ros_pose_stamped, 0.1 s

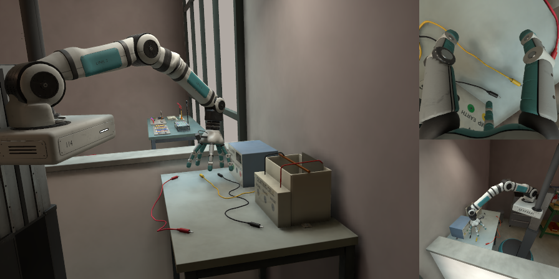R 413 527 78, -10 -20 -97, -18 97 -18, 158, tips 0 -90 147, 85 -28 147, 53 73 147, -53 73 147, -85 -28 147. Base. Camera 649 -776 464, -17 96 -20, 99 16 -5
pose: {position: {x: 0.4128, y: 0.5272, z: 0.0776}, orientation: {x: 0.085, y: -0.990, z: 0.096, w: 0.057}}
gripper: {position: 0.1581}
thumb: {thumb_x: 0.0000, thumb_y: -0.0898, thumb_z: 0.1467}
index: {index_x: 0.0855, index_y: -0.0279, index_z: 0.1467}
middle: {middle_x: 0.0528, middle_y: 0.0728, middle_z: 0.1467}
ring: {ring_x: -0.0531, ring_y: 0.0729, ring_z: 0.1465}
little: {little_x: -0.0855, little_y: -0.0279, little_z: 0.1467}
base: {forward: 0.0000, left: 0.0000, turn_left: 0.000}

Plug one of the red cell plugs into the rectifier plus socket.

pose: {position: {x: 0.4148, y: 0.5284, z: 0.0753}, orientation: {x: 0.084, y: -0.990, z: 0.096, w: 0.057}}
ring: {ring_x: -0.0528, ring_y: 0.0727, ring_z: 0.1467}
base: {forward: -0.0001, left: 0.0000, turn_left: 0.000}
